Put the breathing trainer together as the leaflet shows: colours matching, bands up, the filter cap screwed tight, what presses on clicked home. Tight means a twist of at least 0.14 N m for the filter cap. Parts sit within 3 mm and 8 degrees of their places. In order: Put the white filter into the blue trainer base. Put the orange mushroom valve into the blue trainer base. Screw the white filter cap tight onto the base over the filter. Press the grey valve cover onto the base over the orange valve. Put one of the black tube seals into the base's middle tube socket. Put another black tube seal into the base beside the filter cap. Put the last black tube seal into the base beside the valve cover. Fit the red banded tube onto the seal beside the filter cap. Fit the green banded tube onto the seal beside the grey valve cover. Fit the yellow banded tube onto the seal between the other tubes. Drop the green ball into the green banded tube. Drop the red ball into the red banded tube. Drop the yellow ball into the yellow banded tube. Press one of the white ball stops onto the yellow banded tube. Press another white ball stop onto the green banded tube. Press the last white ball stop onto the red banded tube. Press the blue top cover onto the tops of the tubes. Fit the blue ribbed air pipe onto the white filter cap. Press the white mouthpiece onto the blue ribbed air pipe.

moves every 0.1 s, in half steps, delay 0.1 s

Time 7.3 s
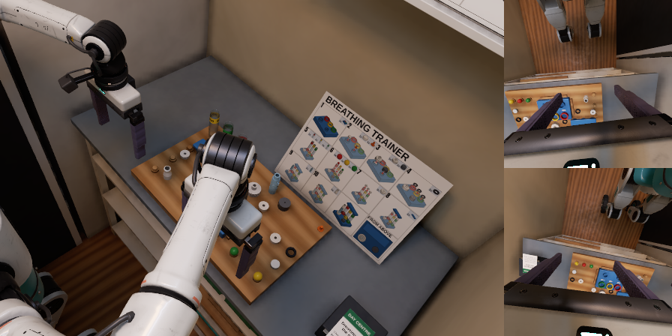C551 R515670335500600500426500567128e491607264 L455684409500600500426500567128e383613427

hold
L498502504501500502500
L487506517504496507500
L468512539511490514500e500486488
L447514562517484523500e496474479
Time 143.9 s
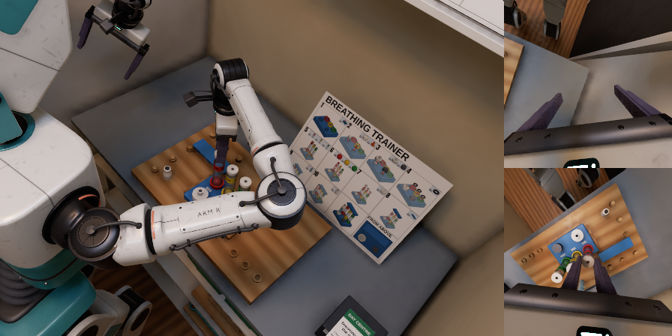C551 R515700417500600501492499600028e541643347 L430682475457589514413455521128e390602445

R501522502
R500520500
R502520499
R500522500
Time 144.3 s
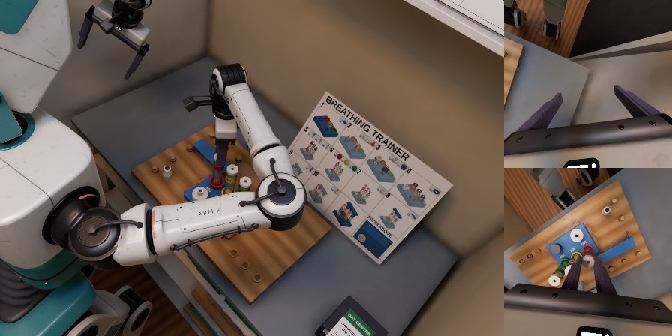C551 R515704417501600501492499600028e541644347 L430681475457589514413455521128e390602445

R499524498498500501500
hold
hold
R500512500e500498500
R500502500498500501510e501496497
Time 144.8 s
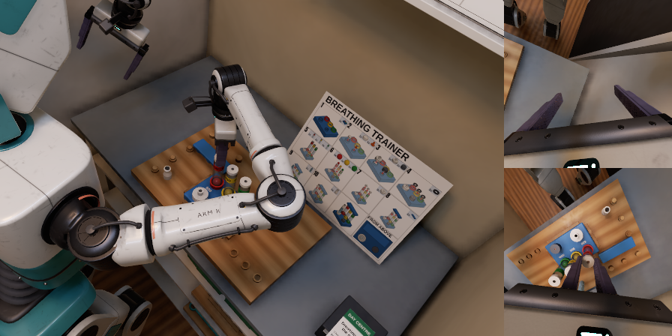C551 R515704417501600501492499600028e541644347 L430682475457589514413455521128e390602445

Re500498500
R499500498
hold
R500498500
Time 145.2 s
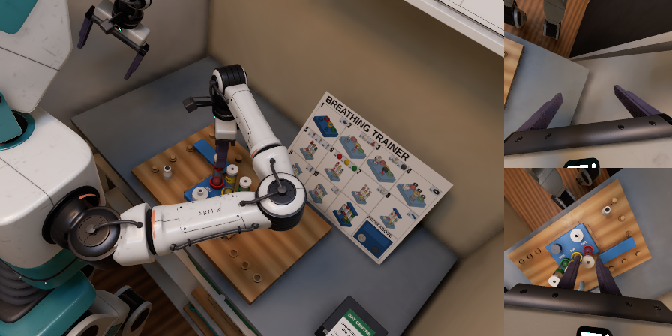C551 R515704417500600500492500600038e541643347 L430682475457589514413455521128e390602445

R501484502
R500468507500502500500
R494458532500514500500
R489458561500526500523
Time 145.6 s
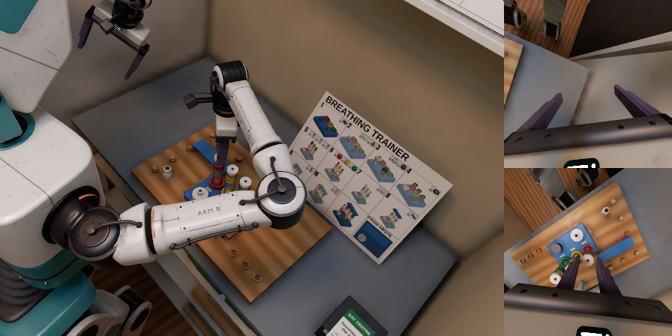C551 R515700418500600500494500600038e540641350 L430682475457589514413455521128e390602445

R484482583500536500500
R484512593500542500500
R486542590500546500500
R489566576502550499500
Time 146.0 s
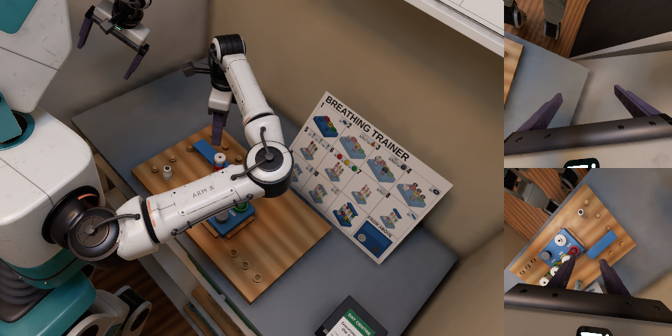C551 R512698437500600499522501598061e533640368 L430682475457589514413455521128e390602445

R492586548502550499500e483528537
R498600523502548499500
R502602506502544499500
R501596502503540501500
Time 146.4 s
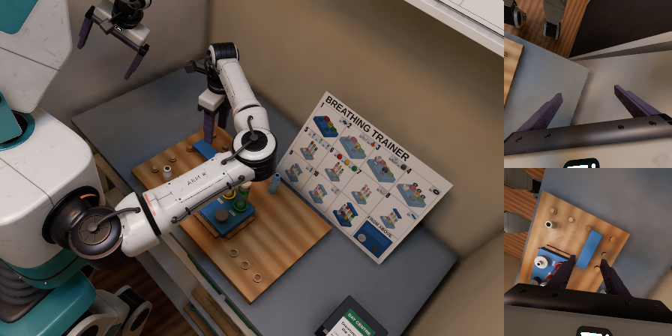C551 R511720446500600499559501581061e530648374 L430682475457589514413455521128e390602445

R500574500503530501500
R500546500502518499500
R500522500502508499500
hold
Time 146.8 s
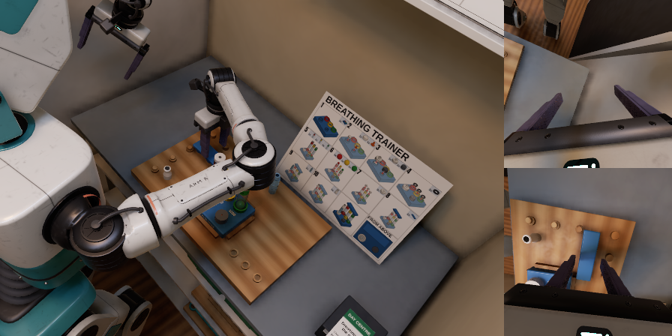C551 R511731446500600500571500570061e531653374 L430682475457589514413455521128e390602445

hold
R500498500500500500500
R500502500
R499514498500502500500
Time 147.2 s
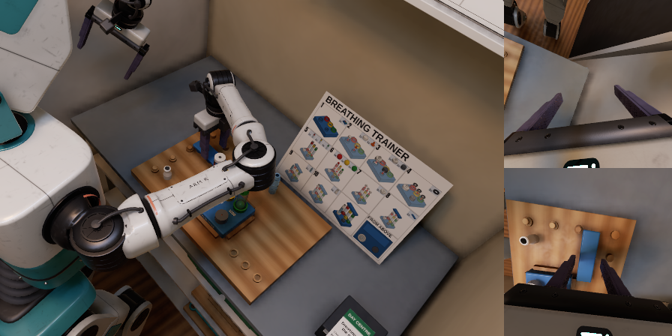C551 R511732446500600500572500570061e531653374 L430682475457589514413455521128e390602445

R498528497
R499536498
R500534500
R500520500
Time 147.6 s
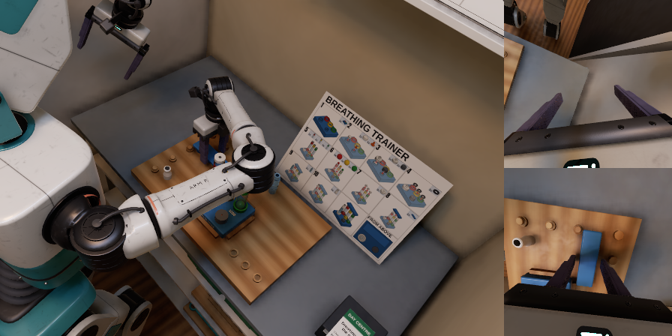C551 R510738445500600500572500569061e531656374 L430682475457589514413455521128e390602445

hold
hold
R500500500500502500466
hold
hold
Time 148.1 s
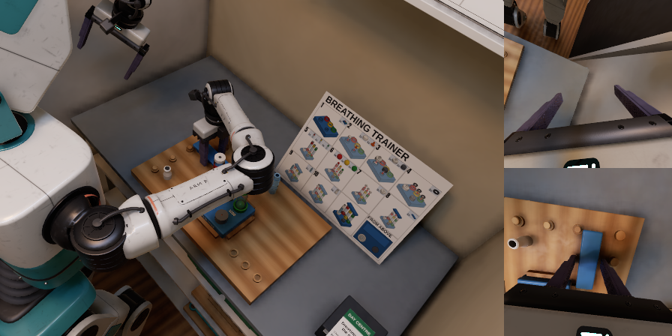C551 R510739445500600500573500569061e531657374 L430682475457589514413455521128e390602445

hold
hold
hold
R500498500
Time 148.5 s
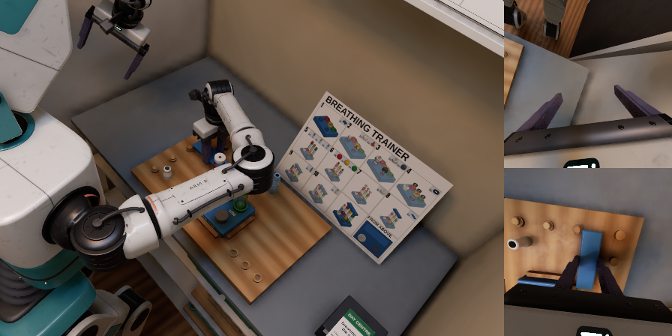C551 R510739445500600500573500569043e531657374 L430682475457589514413455521128e390602445

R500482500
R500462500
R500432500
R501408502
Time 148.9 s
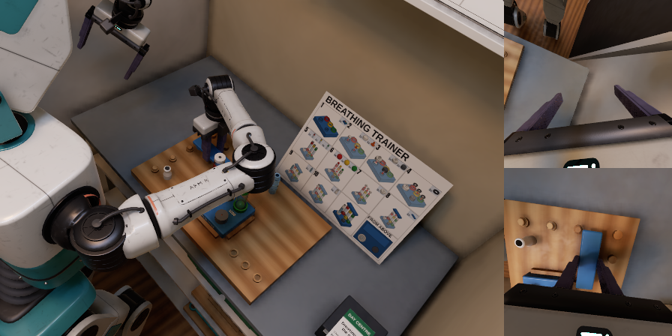C551 R510731445500600500573500569044e531653374 L430682475457589514413455521128e390602445

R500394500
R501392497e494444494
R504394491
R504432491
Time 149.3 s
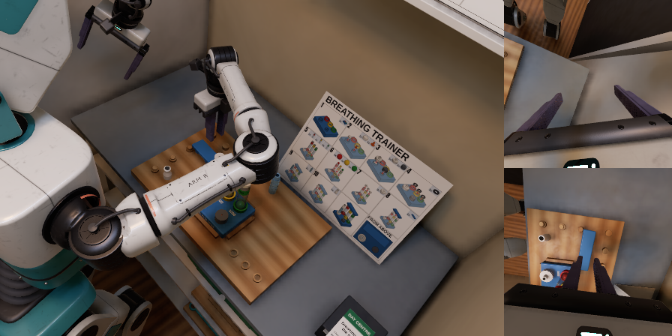C551 R511705444500600501573499569027e530642372 L430682475457589514413455521128e390602445

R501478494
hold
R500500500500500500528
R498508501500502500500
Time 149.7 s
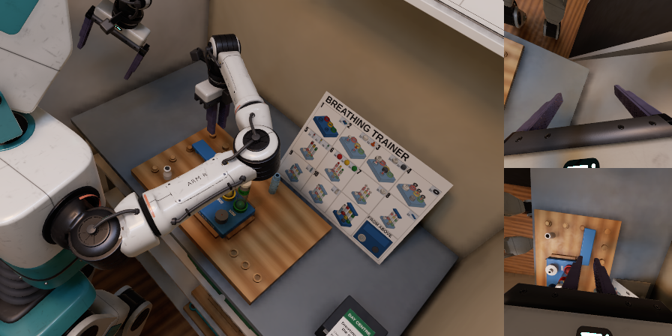C551 R511704444500600500573500569027e530640371 L430682475457589514413455521128e390602445

R497522499500504500500
R494546499498504501500
R493564500500506500500
R494576502500506500500
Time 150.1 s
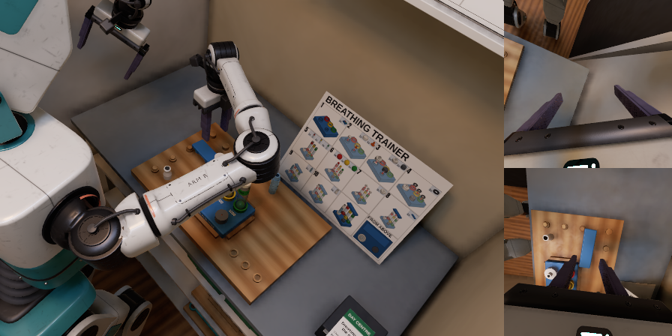C551 R509715444500600500575500566055e531644372 L430682475457589514413455521128e390602445

R497578499
R500568500
R500548500
R500526500
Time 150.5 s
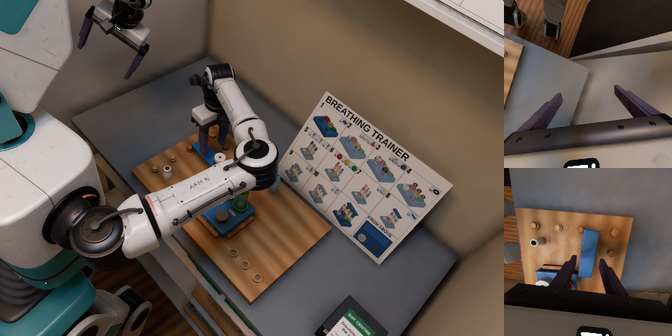C551 R509728444500600500576500565055e531651373 L430682475457589514413455521128e390602445

hold
R500502500
hold
R500500500500500500497
R500506500
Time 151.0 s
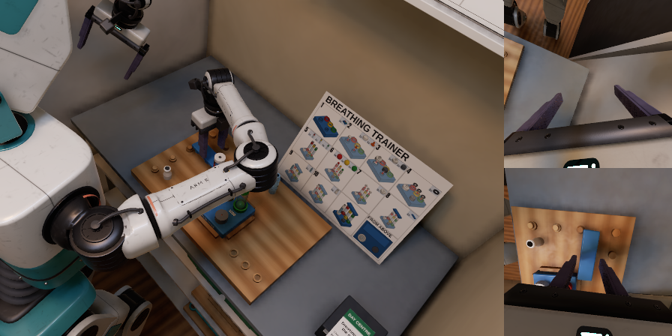C551 R509729444500600500576500565055e532652373 L430682475457589514413455521128e390602445

R498514501500502500500
R498528501
R499540503
R500540500
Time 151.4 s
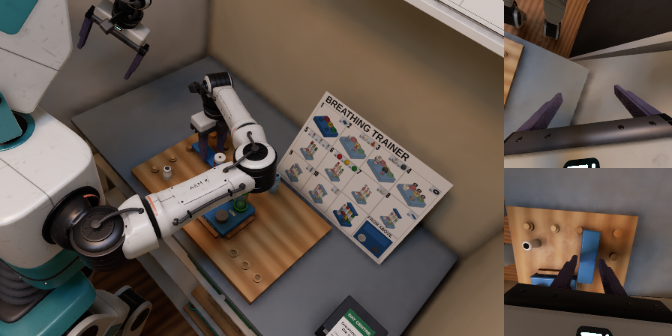C551 R509736444500600499576500564052e531655374 L430682475457589514413455521128e390602445

R500530500
R501518502
R504508502500498500500
R507502503500496500500
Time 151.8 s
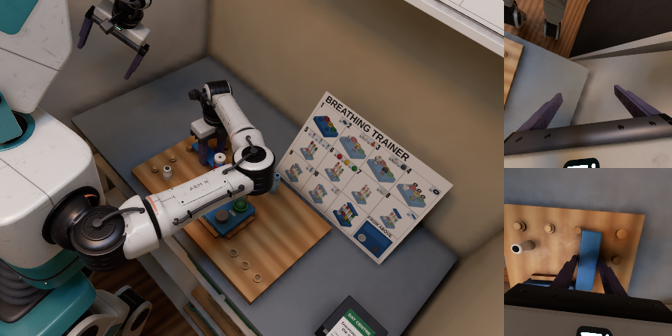C551 R509739444500600500576500565052e531657374 L430682475457589514413455521128e390602445

R508498505500494500500
R509498506500494500500
R510500508502494499500
R507500507502494499500
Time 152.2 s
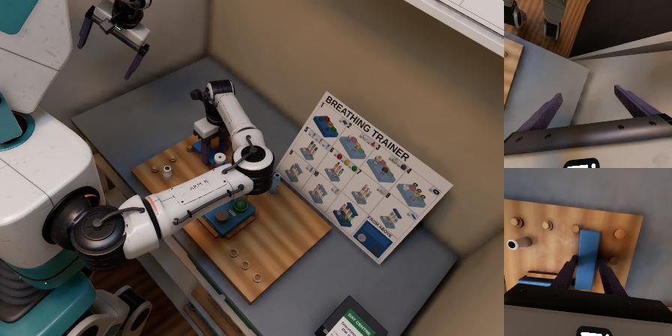C551 R512739446500600500573500569053e531657374 L430682475457589514413455521128e390602445

R506500506500496500500
hold
R503500501500498500500
R499500498
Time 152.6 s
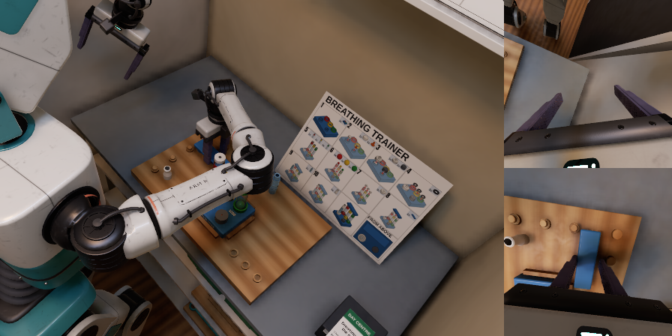C551 R512739446500600500571500570052e530657375 L430682475457589514413455521128e390602445

R493500497
hold
R497500499
hold
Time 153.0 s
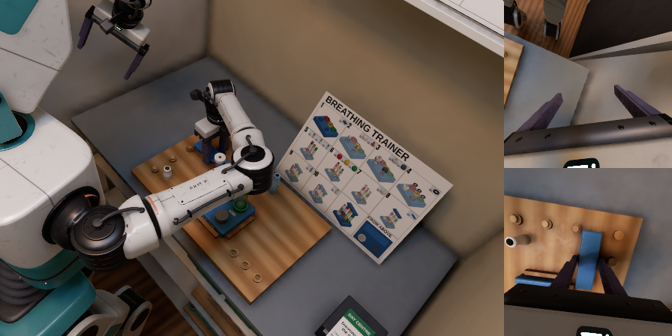C551 R511739446500600500571500570052e531657375 L430682475457589514413455521128e390602445

hold
R500500500500500500475
R500496500
R500482500
R500462500
R500434500
